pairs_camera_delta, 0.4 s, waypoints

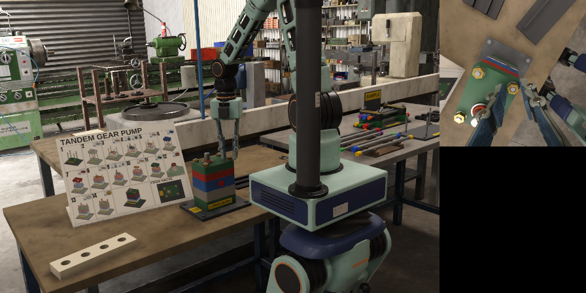R 31 21 1439, 6 96 28, 97 2 -26, 27. Base. Camera 608, -5 -96 -27

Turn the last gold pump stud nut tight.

position x=+1 y=+0 z=+0 rotation rx=+0.1 ry=+2.2 rz=+0.6 grip=-12 | base forward=+0 left=+0 turn_left=+0.0
